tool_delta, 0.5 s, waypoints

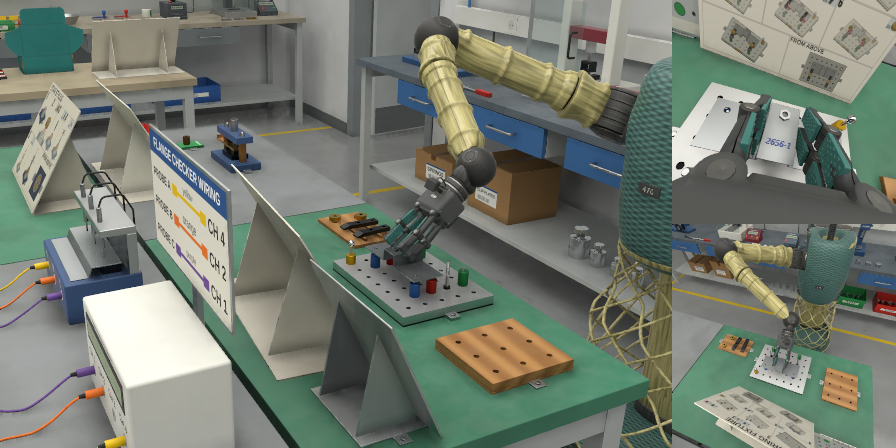R 149 650 1539, -68 63 -37, -46 1 89, 42. Camera 753, 0 37 93, 100 -1 0

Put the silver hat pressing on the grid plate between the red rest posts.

R491500506500500500490
